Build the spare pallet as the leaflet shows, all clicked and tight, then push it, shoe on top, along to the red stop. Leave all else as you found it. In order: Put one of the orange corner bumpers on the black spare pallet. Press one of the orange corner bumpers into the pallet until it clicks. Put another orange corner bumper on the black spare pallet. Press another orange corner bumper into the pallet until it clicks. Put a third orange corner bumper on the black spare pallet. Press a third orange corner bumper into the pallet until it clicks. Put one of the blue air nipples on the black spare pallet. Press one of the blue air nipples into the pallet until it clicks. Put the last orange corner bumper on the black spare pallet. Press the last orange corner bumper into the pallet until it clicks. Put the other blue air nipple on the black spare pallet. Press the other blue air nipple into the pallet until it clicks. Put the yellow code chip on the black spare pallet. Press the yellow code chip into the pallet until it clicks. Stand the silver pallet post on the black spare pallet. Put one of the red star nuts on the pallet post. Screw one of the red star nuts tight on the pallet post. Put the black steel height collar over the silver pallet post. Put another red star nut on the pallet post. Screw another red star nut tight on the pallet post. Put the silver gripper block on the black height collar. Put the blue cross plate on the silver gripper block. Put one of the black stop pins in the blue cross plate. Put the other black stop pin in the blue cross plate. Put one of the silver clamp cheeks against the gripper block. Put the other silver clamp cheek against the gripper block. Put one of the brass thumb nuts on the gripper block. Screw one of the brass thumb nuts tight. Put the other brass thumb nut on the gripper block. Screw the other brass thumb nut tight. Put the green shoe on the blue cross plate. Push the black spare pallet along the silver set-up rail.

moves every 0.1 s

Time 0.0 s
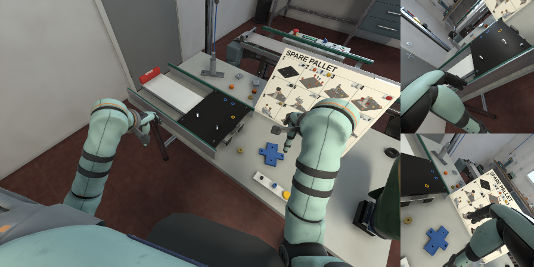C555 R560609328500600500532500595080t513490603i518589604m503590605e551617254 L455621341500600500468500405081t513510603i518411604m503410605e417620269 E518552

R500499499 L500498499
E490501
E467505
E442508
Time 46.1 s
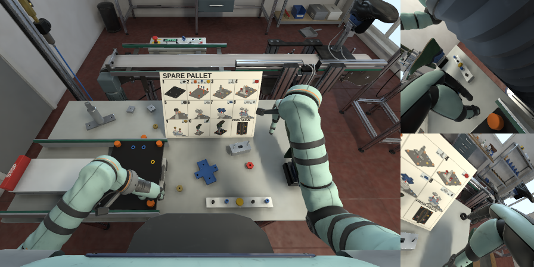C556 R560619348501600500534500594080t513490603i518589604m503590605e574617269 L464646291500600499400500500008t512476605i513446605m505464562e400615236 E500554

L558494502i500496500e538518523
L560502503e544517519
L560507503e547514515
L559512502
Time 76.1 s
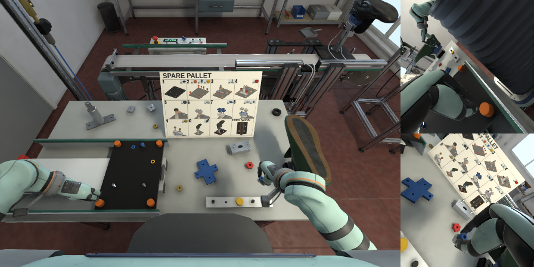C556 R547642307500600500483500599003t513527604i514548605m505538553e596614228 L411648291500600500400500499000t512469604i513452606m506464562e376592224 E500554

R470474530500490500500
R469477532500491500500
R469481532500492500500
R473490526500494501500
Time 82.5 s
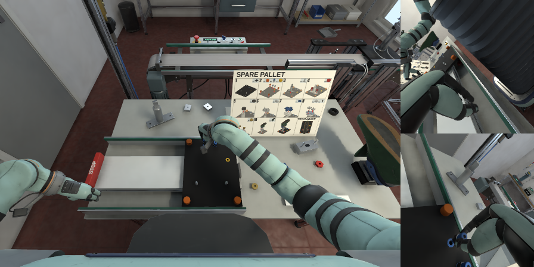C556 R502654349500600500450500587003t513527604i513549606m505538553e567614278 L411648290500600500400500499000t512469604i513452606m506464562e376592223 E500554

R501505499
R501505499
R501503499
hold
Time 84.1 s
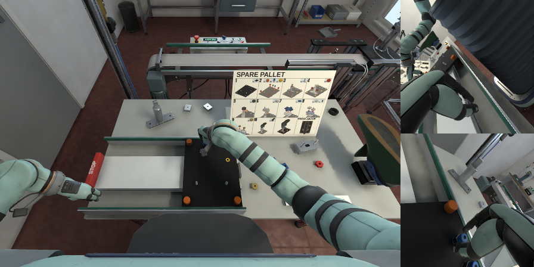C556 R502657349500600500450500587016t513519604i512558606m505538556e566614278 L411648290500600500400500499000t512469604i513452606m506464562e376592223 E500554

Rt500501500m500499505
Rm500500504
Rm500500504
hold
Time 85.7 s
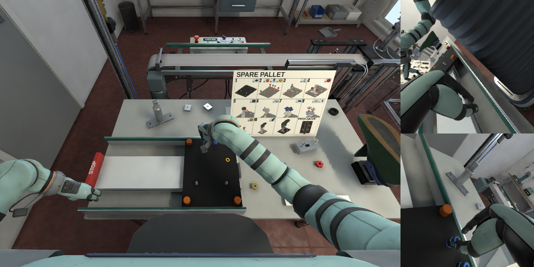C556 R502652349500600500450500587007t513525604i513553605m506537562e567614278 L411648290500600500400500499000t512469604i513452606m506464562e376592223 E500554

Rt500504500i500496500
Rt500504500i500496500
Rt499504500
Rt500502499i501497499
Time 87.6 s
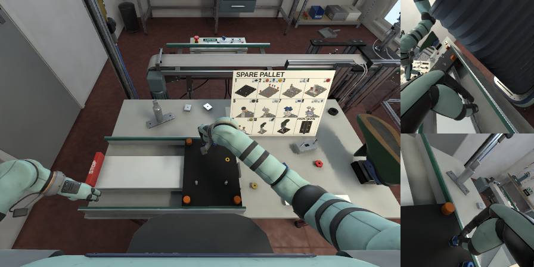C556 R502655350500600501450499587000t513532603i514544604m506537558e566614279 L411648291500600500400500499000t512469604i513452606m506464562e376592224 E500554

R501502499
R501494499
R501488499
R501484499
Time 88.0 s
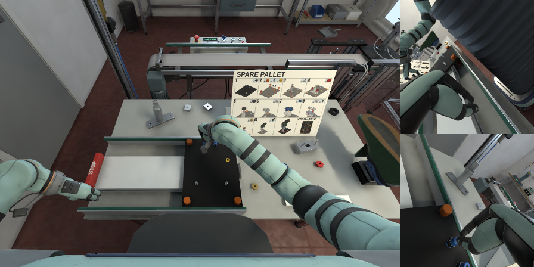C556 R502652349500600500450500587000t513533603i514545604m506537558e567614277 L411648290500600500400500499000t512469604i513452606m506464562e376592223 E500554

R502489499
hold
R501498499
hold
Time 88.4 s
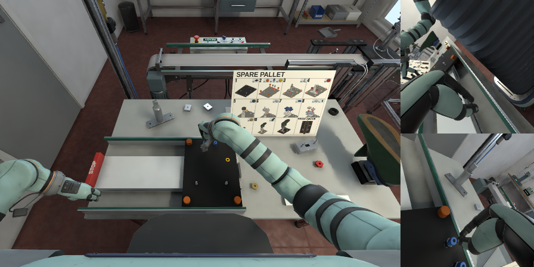C556 R502650349500600500450500587000t513533603i514545604m506537558e567614279 L411648290500600500400500499000t512469604i513452606m506464562e376592223 E500554

hold
Rt500496502i500506502m500499503
Rt500483503i500515503m499502519
Rt500472503i501532503m498518539
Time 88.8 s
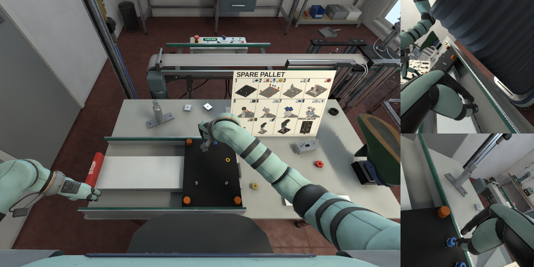C556 R502650349500600500450500587008t513524605i514554607m505536569e567614278 L411648290500600500400500499000t512469604i513452606m506464562e376592223 E500554

Rt500463499i505536499m499543542
Rt500471497i505524498m501551528
Ri505516496
Rt500492498i503508498
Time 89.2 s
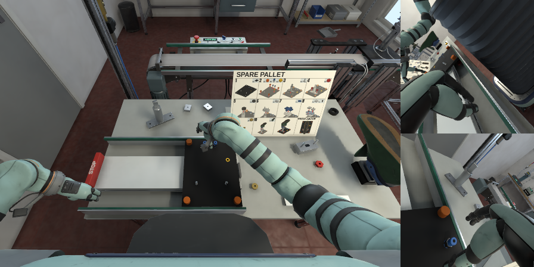C556 R502650349500600500450500587078t512493604i519584606m505583605e567614278 L411648290500600500400500499000t512469604i513452606m506464562e376592223 E500554

Ri501504499m500506500
Ri501501500m500503500
Ri500501500
Ri500501500
hold
R503497498t500508501i500497501m500497500
R513492493500502500500t500513501i500491501m500491500
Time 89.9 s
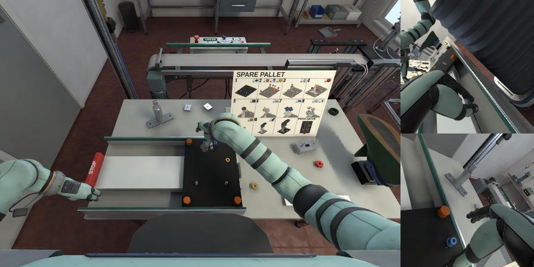C556 R502650349500600500450500587080t512491604i520589604m505589605e567614278 L411648290500600500400500499000t512469604i513452606m506464562e376592223 E500554

R526488486500505500500t500515501i500488501m500488500
R540491479500508500500t500513500i500488500m500488500
R551496475500511500500t500512500i500489500m500488500
R556499473500513500500t500507500i500489500m500488500e534505461
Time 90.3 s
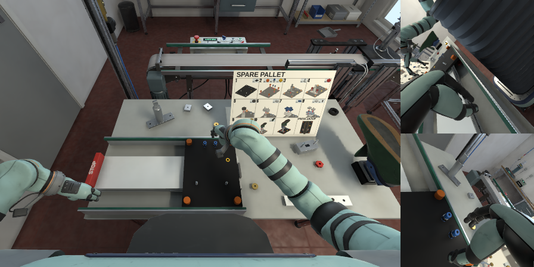C556 R519646341500600500461500592054t512508604i520574605m505575605e578617267 L411648290500600500400500499000t512469604i513452606m506464562e376592223 E500554

R556502472500515500500t500505500i500499500m500498500e532502458
R555504472500517500500t500506500i500499500m500499500
R555505472499518499500t500501500i500497500m500497500
R555506472499518499500t500502500i500496500m500496500
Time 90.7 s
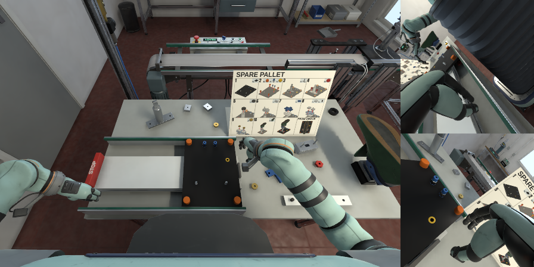C556 R543648329499600500485500599043t512514604i520570606m505570605e590618247 L411648290500600500400500499000t512469604i513452606m506464562e376592223 E500554

R556506472500519500500t500498500i500499500m500498500
R556507472500519500500t500501500i500499500m500499500
R555509473500519499500t500499500m500499500
R555509473500519499500
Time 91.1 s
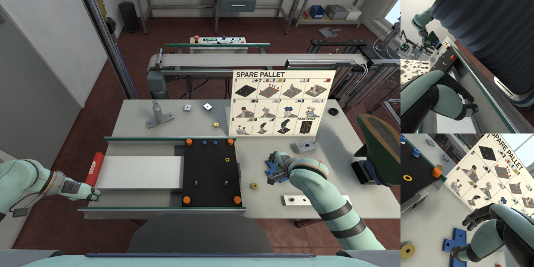C556 R567652317499600501513500599041t512514604i520567606m505567605e597613227 L411648291500600500400500499000t512469604i513452606m506464562e376592224 E500554

R555510473499518499500e512484463
R555511473499517499500
R555512473500515499500
R553514474500513499500
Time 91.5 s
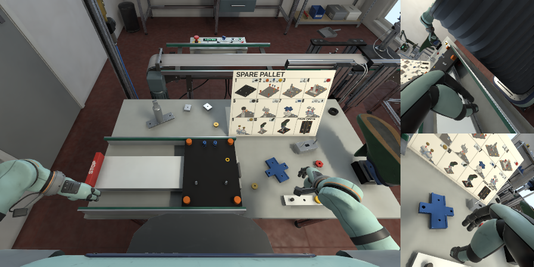C556 R591657305500600500538500593041t512513604i520567606m505567605e601605211 L411648291500600500400500499000t512469604i513452606m506464562e376592224 E500554

R549515476500512500500
R539515481500508500500
R526514487500505499500
R512508494
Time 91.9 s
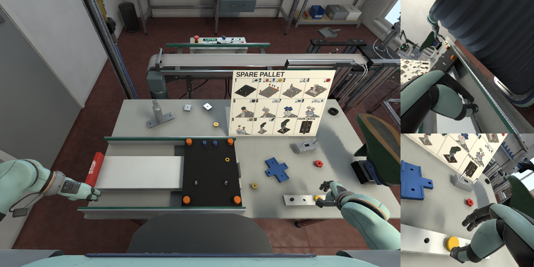C556 R608664296499600500550500587041t512513604i520567606m505567605e603600204 L411648291500600500400500499000t512469604i513452606m506464562e376592224 E500554

R503502499
hold
hold
hold
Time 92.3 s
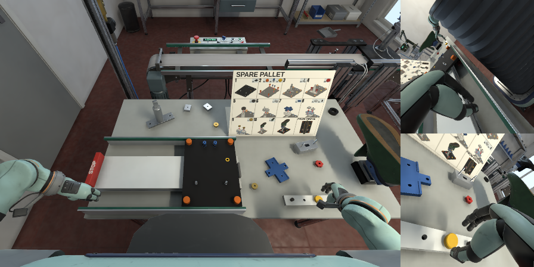C556 R609664295500600500550500587041t512513604i520567606m505567605e603600204 L411648291500600500400500499000t512469604i513452606m506464562e376592224 E500554

hold
R500499501
hold
R500499501
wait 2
R501509501
R501518501
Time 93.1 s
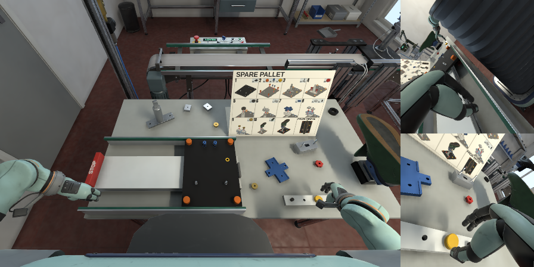C556 R609666296500600500550500587041t512513604i520567606m505567605e602601205 L411648291500600500400500499000t512469604i513452606m506464562e376592224 E500554

R501519501
R500516500
R500508500
R500501500
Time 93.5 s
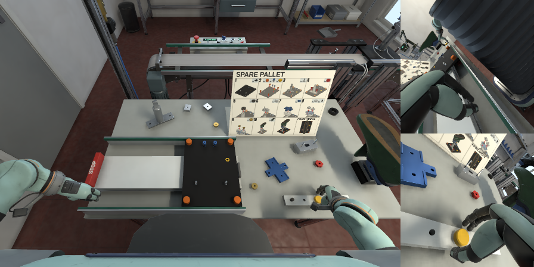C556 R609673296500600500550500587041t512513604i520567606m505566605e600604206 L411648291500600500400500499000t512469604i513452606m506464562e376592224 E500554

hold
Rt500502500i500497500m500497500
Rt500505500i500495500m500495500
Ri500495500m500495500
Rt500504500i500494500m500495500
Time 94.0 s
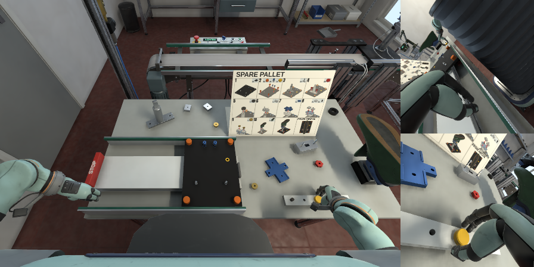C556 R609673296500600500550500587033t513516605i520563606m505562605e600604206 L411648291500600500400500499000t512469604i513452606m506464562e376592224 E500554

Rt500504500i500494500m500495500
Rt500504500i500494500m500495500
Rt500504500i500494500m500495500
Rt500504500i500494500m500495500
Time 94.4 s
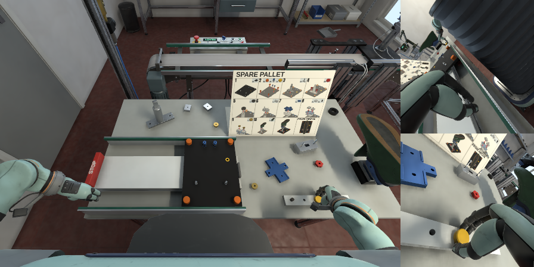C556 R609673296500600500550500587024t513520605i520556606m505557605e600604206 L411648291500600500400500499000t512469604i513452606m506464562e376592224 E500554

Rt500501500i500498500m500499500
Rt501511497i499494498m500496498
Rt502521493i498489496m500491496
Rt503528490i498485495m499488495
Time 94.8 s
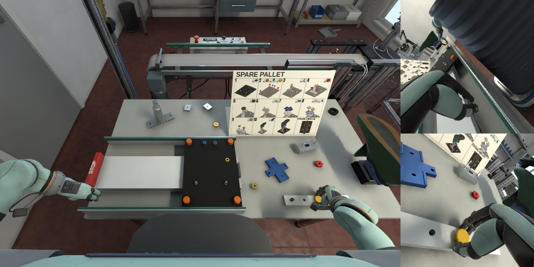C556 R609673296500600500550500587021t513521604i520555606m505556605e600604206 L411648291500600500400500499000t512469604i513452606m506464562e376592224 E500554

Rt503526491i498486495m499488495
Ri498485495m499487495
hold
Rt503526490
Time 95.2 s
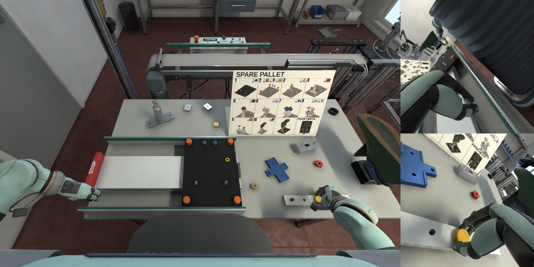C556 R609673296500600500550500587020t513522604i520554606m504555605e600604206 L411648291500600500400500499000t512469604i513452606m506464562e376592224 E500554

hold
R500497500
R500488500e506494499
R498479501
R488476506500496500500
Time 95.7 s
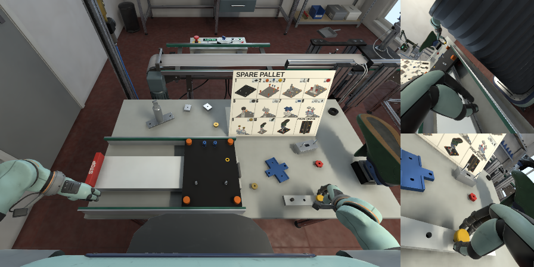C556 R609668296500600500550500587019t513522604i520554606m504555605e602602205 L411648291500600500400500499000t512469604i513452606m506464562e376592224 E500554

R477476511500491500500
R466478515500487500500
R458482518499484500500
R455486520499481500500
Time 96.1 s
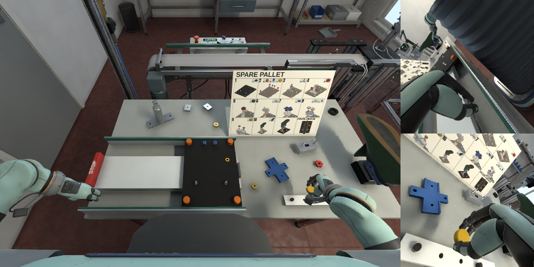C556 R594659302501600500533500594019t513522604i520554606m504555605e604602210 L411648291500600500400500499000t512469604i513452606m506464562e376592224 E500554

R454488520500478501500
R455489520500476501500
R454490520500475501500
R454491520500475501500
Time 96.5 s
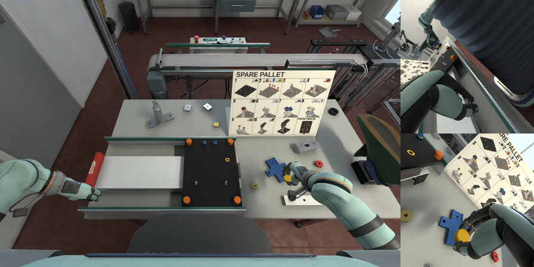C556 R574655311501600500498500600019t513522604i520554606m504555605e608604222 L411648291500600500400500499000t512469604i513452606m506464562e376592224 E500554

R454492520500475501500
R453493521500475501500
R453493521500475501500
R453494520500476501500
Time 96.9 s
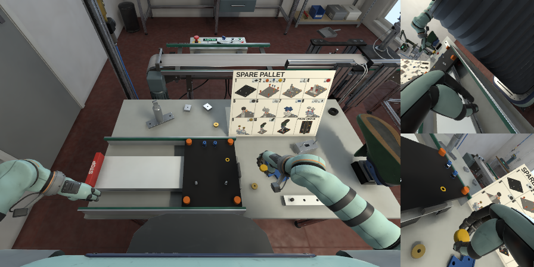C556 R556652319501600500465500594019t513522604i520554606m504555605e608606241 L411648291500600500400500499000t512469604i513452606m506464562e376592224 E500554

R454495520500478501500
R454496520500481501500
R454498520500483501500
R462502517500487501500
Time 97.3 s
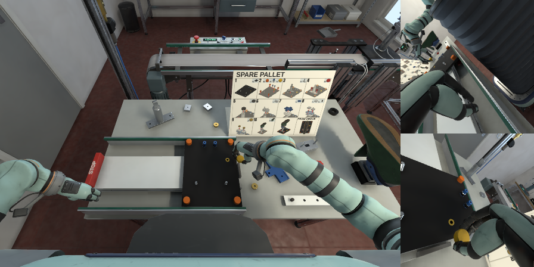C556 R532651329501600500435500576019t513522604i520554606m504555605e601608261 L411648290500600500400500499000t512469604i513452606m506464562e376592223 E500554

R472505512500492501500
R485503506500496501500
R496500501
hold
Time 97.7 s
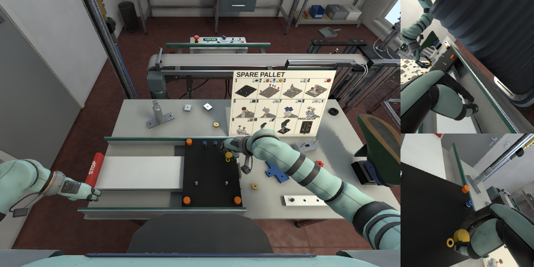C556 R525653332500600500430500571019t513522604i520554606m504555605e596609267 L411649290500600500400500499000t512469604i513452606m506464562e376592223 E500554

hold
hold
Rt502526490i497484494
R501499499
hold
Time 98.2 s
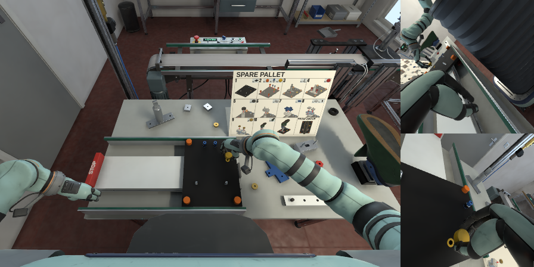C556 R525653332500600500430500571019t512522604i520554606m504555605e596609267 L411648290500600500400500499000t512469604i513452606m506464562e376592223 E500554

R501498499
hold
hold
R501505499
R501510499
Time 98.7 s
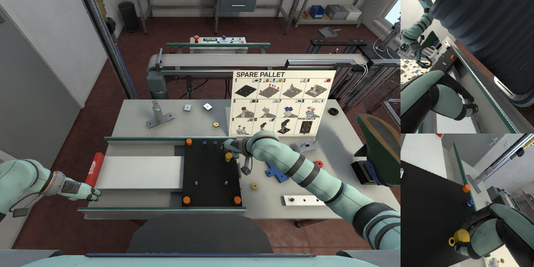C556 R525655332500600500430500571019t512522604i520554606m504555605e596609266 L411648290500600500400500499000t512469604i513452606m506464562e376592223 E500554

R501510499
R501508499
R500507499
R500506499
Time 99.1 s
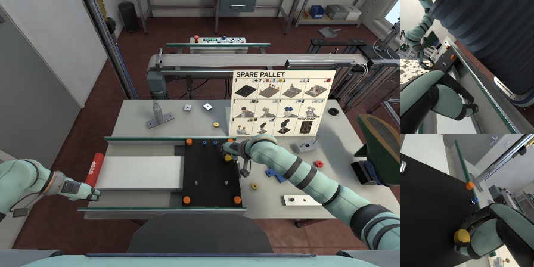C556 R525659332500600500430500571019t512522604i520554605m504555605e595610266 L411648290500600500400500499000t512469604i513452606m506464562e376592223 E500554

R501504499
hold
hold
Rt501514497i499492498m501494498
Rt500501500i500500501m500499500
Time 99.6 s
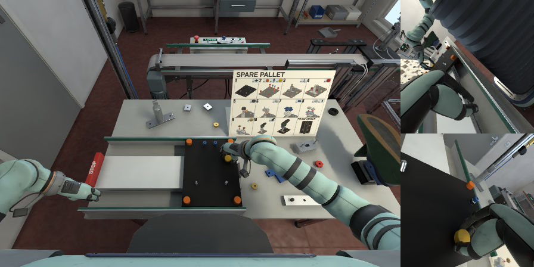C556 R525659332500600500430500571020t512522604i520554605m504555605e594610266 L411649291500600500400500499000t512469604i513452606m506464562e376592224 E500554

Rt500499500i500501500m500501500
Rt500499500i500502500m499502500
Rt500498500i500502499m500502500
Rt500498500i500503500m500502500
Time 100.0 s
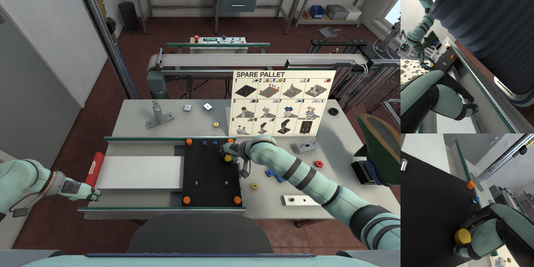C556 R525660332500600500430500571024t511520605i520557606m504557605e594610265 L411648290500600500400500499000t512469604i513452606m506464562e376592223 E500554

Rt501492500i500509500m500508500
R501499500i500509500m501509500
Rm501507500
Rt501498500
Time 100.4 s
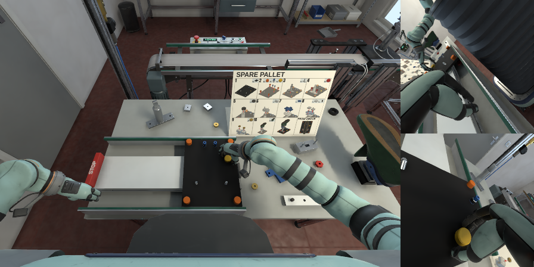C556 R525660332500600500430500571040t512513605i520565606m505566605e594610265 L411648290500600500400500499000t512469604i513452606m506464562e376592223 E500554

hold
hold
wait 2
R501493499
R501488499
